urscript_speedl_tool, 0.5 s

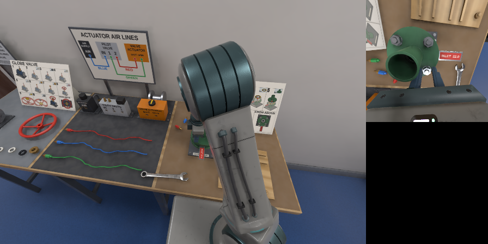R 64 611 439, -1 100 0, -1 0 -100, 26. Base. Camera 741, 0 75 66, 100 0 0

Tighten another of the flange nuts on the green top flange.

speedl(in_tool([0.003, 0.002, 0.000, -0.01, 0.00, -1.65]), a=5)
rq_move(196)
set_base([0.000, 0.000, 0.000])
